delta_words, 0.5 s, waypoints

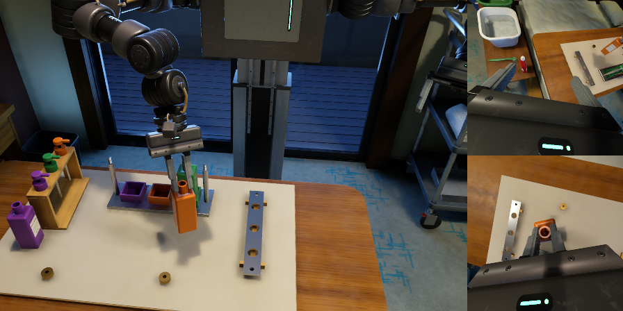R -108 600 674, 15 90 -42, -94 -1 -35, 21. L 466 473 759, -42 64 -64, -85 -3 53, 110. Base. Camera 820, 0 61 79, 100 -1 0

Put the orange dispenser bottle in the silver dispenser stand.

R left 53 up 56 away 103 tipaway 1 ccw 39 close 8 L right 1 B500500500
